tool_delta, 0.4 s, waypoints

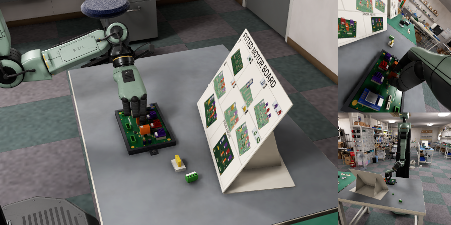R -117 778 1091, 5 100 -6, 24 -7 -97, 0, tips 19 44 147, 22 70 150, 8 54 77, -14 51 68. Base. Camera 819, -2 57 82, 100 4 0

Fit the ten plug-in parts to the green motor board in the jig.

R498499510501499500500t505526490i505473488m500500499r500499500
